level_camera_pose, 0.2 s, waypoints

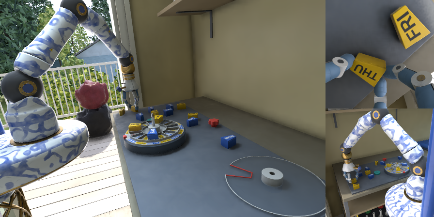R -191 275 1017, 0 100 0, -49 0 87, 32, tips 0 -46 146, 10 7 146, -10 7 145. Base. Camera 318, -3 29 96, 100 10 0
R452569504500600500451500587032t500500500i500500500m500500500 B500500500

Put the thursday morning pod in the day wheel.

R454567501500600500455500590017t500511499i496494497m503494497
